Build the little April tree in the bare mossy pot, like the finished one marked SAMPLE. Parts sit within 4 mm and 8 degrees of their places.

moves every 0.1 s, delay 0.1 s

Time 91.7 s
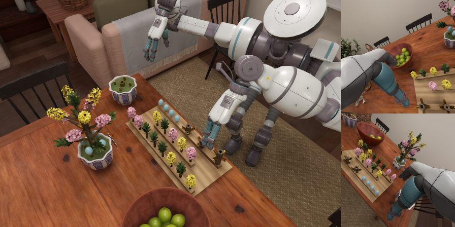C548 R479683521499600500444499417119t521486652i530630654m506630655e497702629 L536678390499600500556501583119t522514652i530370654m506370654e656662382

hold
Li499500500m500502500
Li497500500m500524498
Li495500500m500553482
Li494500499m502565454
Li495500499m503546450
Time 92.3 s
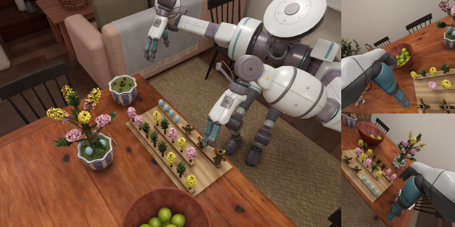C548 R479683521499600500444499417119t521486652i530630654m506630655e497702629 L536678390499600500556501583101t522514652i526371653m506413643e656662382

Li497498499m502519466
Lm501505486
Lm500502492
Lm500500494
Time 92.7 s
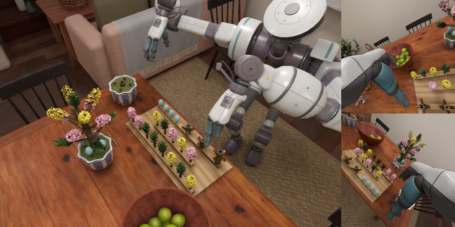C548 R479683521499600500444499417119t521486652i530630654m506630655e497702629 L536678390499600500556501583085t522514652i522371653m508446598e656662382

hold
L500501500
R500501500e502499502 Le501499500
Re503496503
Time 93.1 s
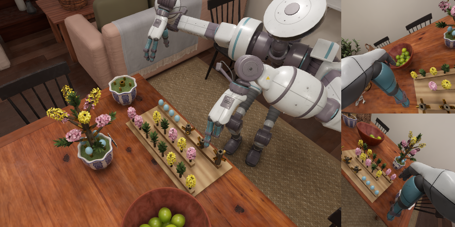C548 R479683521499600500444499417119t521486652i530630654m506630655e497702630 L536678390499600500556501583086t522514652i522370653m508445593e656662382

Re503496503 Le502496500
Re503497503 Le502496500
Re504496504 Le503494501
Re504495504 L500501500e502494500
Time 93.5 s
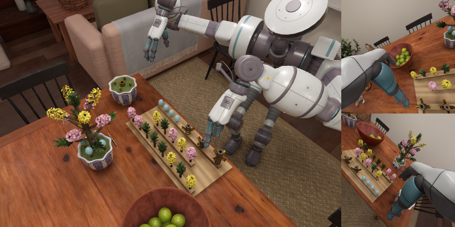C548 R479683521499600500444499417119t521486652i530630654m506630655e498700631 L536678390499600500556501583086t522514652i522370653m508445593e657660383

R500501500e505494505 Le503494500
Re506493506 Le503493500
Re506493506 L500501500e503492500
Re506492506 Le503491501
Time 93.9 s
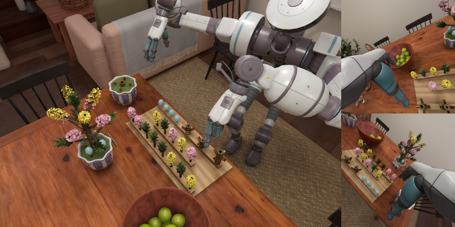C548 R479683521499600500444499417119t521486652i530630654m506630655e501698633 L536678390499600500556501583086t522514652i522370653m508445593e658657383

Re506492506 Le503492500
R500501500e507493506 Le503492500
Re508491507 Le504490501
Re508490507 Le504490501
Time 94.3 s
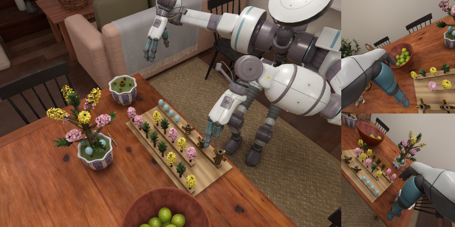C548 R479684521499600500444499417119t521486652i530630654m506630655e503694636 L536678390499600500556501583086t522514652i522370653m508445593e660653383

Re508490506 Le503490501
Re508490507 L500501500e504489501
R500501500e508490506 Le504489501
Re508490506 Le504489501
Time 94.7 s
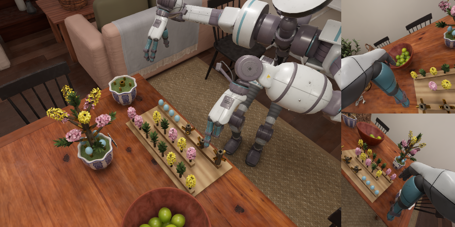C548 R479684521500600500444500417119t521486652i530630654m506630655e507689639 L536679390499600500556501583086t522514652i522370653m508445593e661649383

Re508489506 Le504488501
R500501501e508488506 Le503489502
Re508488506 L500501500e503489502
Re508488506 Le503488502
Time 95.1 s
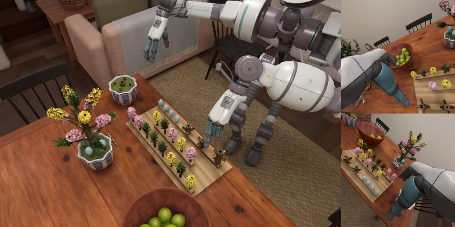C548 R479684521500600500444500417119t521486652i530630654m506630655e510684641 L536679390499600500556501583086t522514652i522370653m508445593e662644384

Re507488505 Le503488503
R501500500e507488505 Le503488503
Re507487505 Le503488503
Re507487505 Le503487504
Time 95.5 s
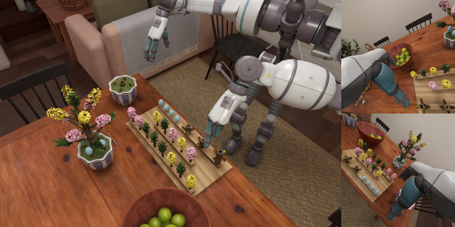C548 R479684521500600500444499417119t521486652i530630654m506630655e512680643 L536679390499600500556501583086t522514652i522370653m508445593e663640385

Re507486505 Le503486505
Re507484506 Le503485506
Re507484506 Le504485506
Re507484506 Le504485507
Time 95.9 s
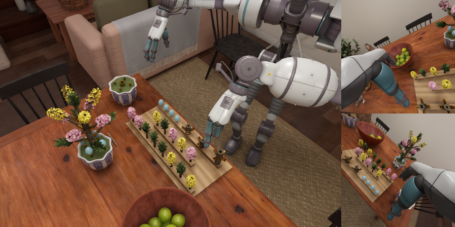C548 R479684521500600500444500417119t521486652i530630654m506630655e516672646 L536679390499600500556501583086t522514652i522370653m508445593e664632388

R500500501500500500500e506483506 Le504483508
R500500501e506482506 Le503482509
Re505482506 L501500500e503483510
Re504485505 Le503485509
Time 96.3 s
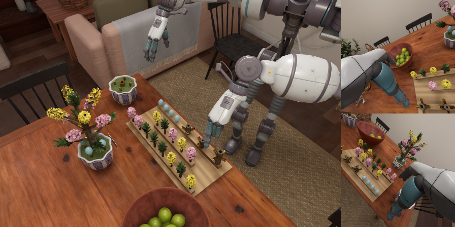C548 R479684521500600500444500417119t521486652i530630654m506630655e518665649 L536679390500600500556500583086t522514652i522370653m508445593e665625392

Re503488504 Le502489508
R500500500e502491503 L500501500e502492506
Re502493502 Le502491506
R500498500 L500498501
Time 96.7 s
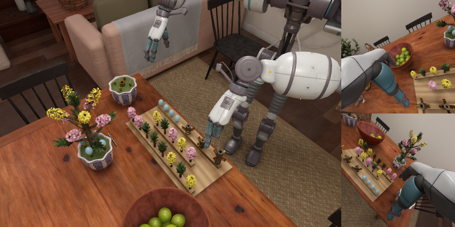C548 R479684521500600500444500417119t521486652i530630654m506630655e519660650 L536679390499600500556501583086t522514652i522370653m508445593e666620395

Re501495502 Le501494504
R500498501 L500498500
R500496500
L501501501
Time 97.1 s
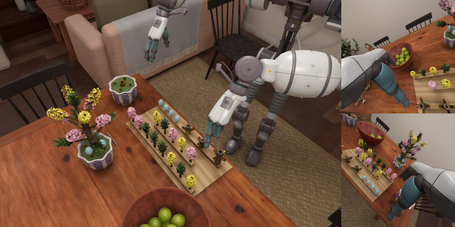C548 R479683521500600500444499417119t521486652i530630654m506630655e519659650 L536678390499600500556501583086t522514652i522370653m508445593e666619396

hold
hold
hold
hold
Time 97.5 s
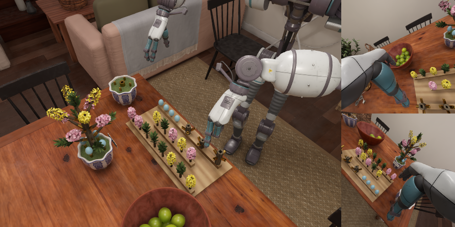C548 R479683521500600500444500417119t521486652i530630654m506630655e519659650 L536679390499600500556501583086t522514652i522370653m508445593e666619396

hold
B500497499
B500494498
B500490497
B500487496
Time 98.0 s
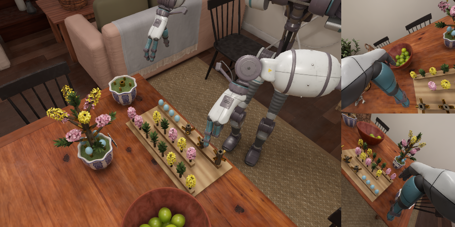C548 R478683522500600500444500417119t521486652i530630654m506630655e518659652 L535678391499600500556501583086t522514652i522370653m508445593e664619397

B500484495
B499482493
B499479492
L500499500 B499476492
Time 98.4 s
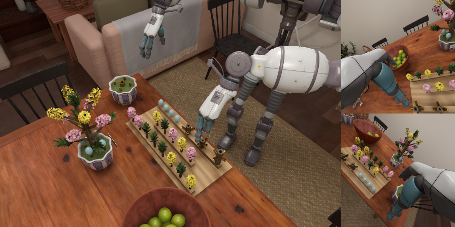C548 R472683529500600500443500418119t521486652i530630654m506630655e514659659 L526678398499600500558501582086t522514652i522370653m508445593e655619401

B500473492
B500471490
B499469489
B499467489
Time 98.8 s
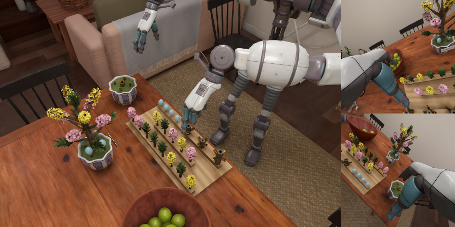C548 R462683541500600500440500420119t521486652i530630654m506630655e507659670 L512678408499600500560501580086t522514652i522370653m508445593e641619408

B499465489
B499464488
B499463487
B499461486
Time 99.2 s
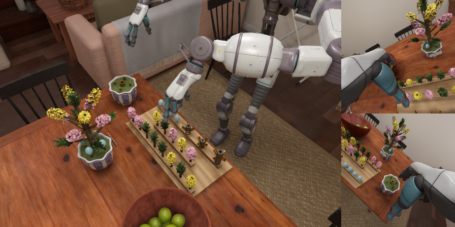C548 R450683556500600500438500422119t521486652i530630654m506630655e499659684 L496678422499600500563501578086t522514652i522370653m508445593e623619417

B499460486
B499460487
B499460487
B499460486
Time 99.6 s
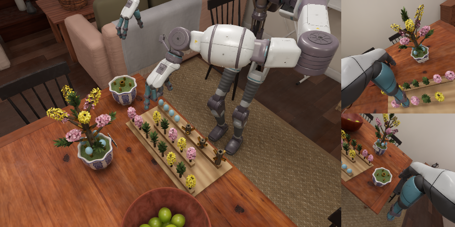C548 R436683575500600500435500424119t521486652i530630654m506630655e491659700 L477678438499600500566501575086t522514652i522370653m508445593e604619429

B499460486
B499460487
B499461487
B499462487
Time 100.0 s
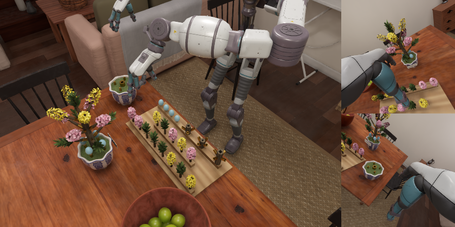C548 R424683593500600500432500427119t521486652i530630654m506630655e483659716 L459678455499600500569501573086t522514652i522370653m508445593e586619441

B499464487
B499465488
B499467489
B499469490
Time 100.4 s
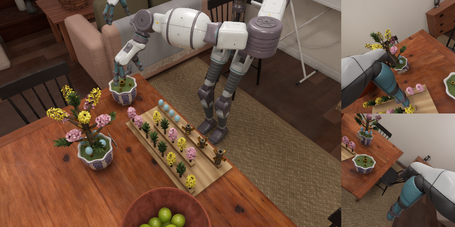C548 R413683611500600500429500430119t521486652i530630654m506630655e477659731 L443678471499600500571501570086t522514652i522370653m508445593e570619452

B500471490
B500473491
R500500499 B499475492
B499478493
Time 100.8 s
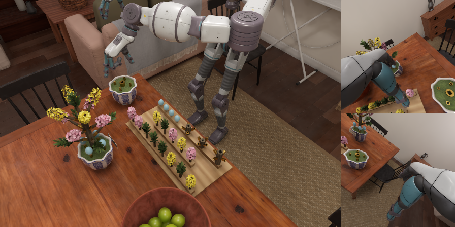C548 R405683624500600500427500432119t521486652i530630654m506630655e473659743 L431678484499600500573501568086t522514652i522370653m508445593e558619461

B500481493
B500484494
B500487496
B500491497
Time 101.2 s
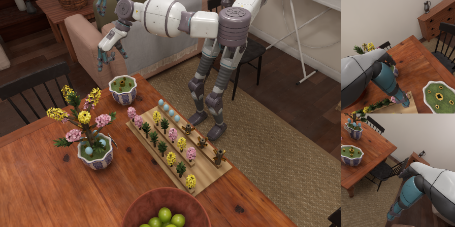C548 R400683633500600500426499433119t521486652i530630654m506630655e470659750 L424678493499600500575501567086t522514652i522370653m508445593e551619467

B500494498
hold
hold
hold
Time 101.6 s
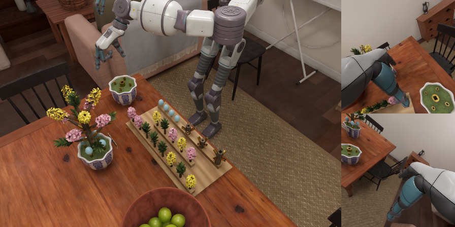C548 R399683636500600500425500433119t521486652i530630654m506630655e470659751 L422678495499600500575501566086t522514652i522370653m508445593e549619468

hold
hold
hold
L513509501499500499500t500498501i500502501
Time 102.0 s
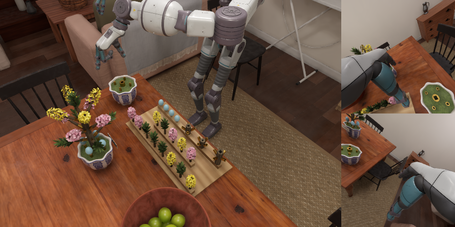C548 R399683635500600500425500433119t521486652i530630654m506630655e470659751 L422678495499600500575501566086t522514652i522370653m508445593e549619468

L527519502498501499500t500495501i500505501
L537529502498501498500t500492501i500508501
L541533502497501497500t500490501i500509501e524511490
L542538502496501497500t500489501i500509501e523511491
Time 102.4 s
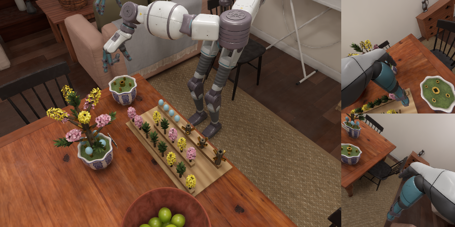C548 R399683636500600500425500433119t521486652i530630654m506630655e470659751 L433687496501600497576501565076t522508653i522378654m508445593e558623464

L540540503496502496500i500510500e522513492
L539542504496502496500i500511500e520516493
L538541503496502496500t499498498i499510500e518516495
L539543503496501496500t499494499i499510500e516516496
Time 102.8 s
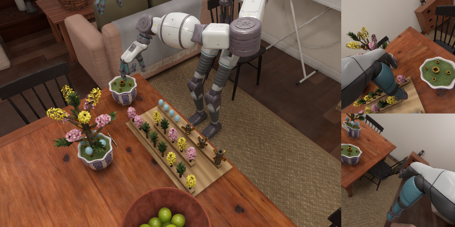C548 R399683636500600500425499433119t521486652i530630654m506630655e470659751 L451704497506599491577502563059t522498654i522392655m508445593e567630461

L538542503496501496500t500491500i500510500
L537544503496502496500t500490500i500511500
L535544503496502496500t500490500i501511500e513519499
L532545503496501496500t500490500i500505500e510518501
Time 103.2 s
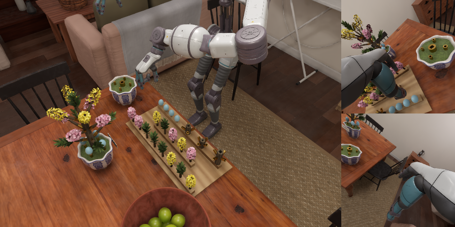C548 R399683636500600500425499433119t521486652i530630654m506630655e470659751 L467723498511598484579501561042t521488653i521405655m508445593e574638460

L528543503496501497500t500490500i500504500e508519502
L521536502497501498500t500496500i500501500e505517502
L513527501t501494499i502511498m500500498
L505514500500500499500t501500500i500501500m500501500
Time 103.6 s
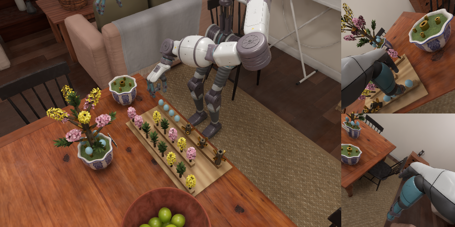C548 R399683636500600500425500433119t521486652i530630654m506630655e470659751 L478740500514597480580501560030t521478653i522410655m508445593e577645461

Lt500497500m500500501
Lt500495500i500502500m500500501
Lt501484497i502515497m500500497
L500501500t500499500i500499500m500499500
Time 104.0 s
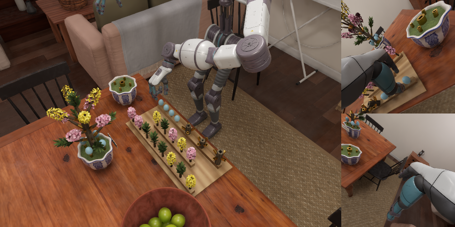C548 R399683636500600500425500433119t521486652i530630654m506630655e470659751 L478742500515597480580500560022t522473653i523414654m508446593e577646461

L500509500i499493501m500500501
L499517499
L499521500
L499520500e497509503
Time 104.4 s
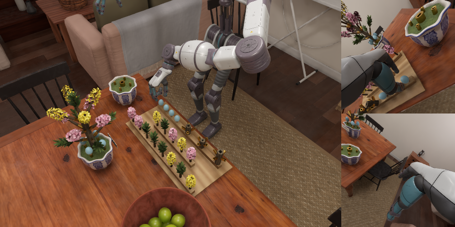C548 R399683636500600500425500433119t521486652i530630654m506630655e470659751 L478747499515597480580500560024t522473653i522411655m508446593e576649462

L501519500e497507502
L501515500
L500508500
hold
